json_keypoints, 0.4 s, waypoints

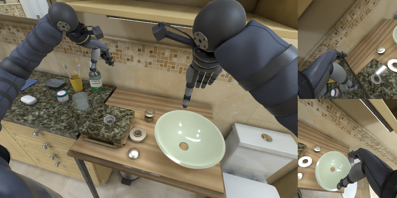R 473 -183 1245, 0 0 -100, 100 0 0, 96, tips 15 -12 123, 21 106 124, 4 106 125, -13 107 122, -28 104 102. L 513 187 1202, 0 0 -100, -100 0 0, 96, tips 15 12 123, 21 -106 124, 4 -106 125, -13 -107 122, -28 -104 102. Camera 107 -207 1481, 72 31 -62, 44 -89 7
{"right": {"points": [473.2, -183.3, 1365.5, 415.1, -183.3, 1245.5, 531.1, -183.3, 1245.4], "thumb": [14.9, -12.0, 123.1], "index": [21.1, 105.6, 124.2], "middle": [3.9, 106.3, 125.3], "ring": [-12.6, 106.7, 121.6], "little": [-28.2, 104.3, 102.2]}, "left": {"points": [513.3, 187.3, 1321.6, 455.2, 187.2, 1201.6, 571.2, 187.2, 1201.6], "thumb": [15.1, 12.0, 123.1], "index": [21.1, -105.7, 124.2], "middle": [4.0, -106.2, 125.3], "ring": [-12.5, -106.9, 121.5], "little": [-28.1, -104.4, 102.2]}}

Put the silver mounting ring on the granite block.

{"right": {"points": [472.8, -183.3, 1365.7, 414.8, -183.3, 1245.7, 530.8, -183.2, 1245.7]}, "left": {"points": [511.4, 175.0, 1308.6, 454.1, 175.0, 1188.6, 568.7, 175.0, 1188.6], "thumb": [15.1, 8.0, 124.1], "index": [21.1, -100.7, 125.2], "middle": [4.0, -101.2, 125.3], "ring": [-12.5, -101.9, 121.5], "little": [-28.1, -101.4, 104.2]}}
